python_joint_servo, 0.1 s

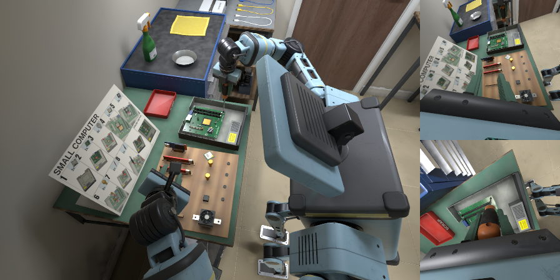R joints 134 70 -86 108 -81 105 146, 457 -393 168, 2 -2 -100, -96 29 -3, 33. L joints -39 129 93 96 -45 62 -69, 528 134 325, 16 -80 -59, -87 17 -47, 35. Torso joints 381. Base. Camera 365 416 911, 11 -57 -81, -98 -20 0
right.servo_j([2.333, 1.219, -1.508, 1.881, -1.419, 1.831, 2.545])
right.gripper.move(0.033)
left.servo_j([-0.678, 2.243, 1.626, 1.682, -0.788, 1.078, -1.199])
left.gripper.move(0.035)
torso.move(0.381)
base.move(0.000, 0.000, 0.000)

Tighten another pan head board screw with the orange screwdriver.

right.servo_j([2.325, 1.221, -1.509, 1.882, -1.425, 1.827, 2.656])
right.gripper.move(0.000)
left.servo_j([-0.678, 2.245, 1.626, 1.680, -0.788, 1.079, -1.199])
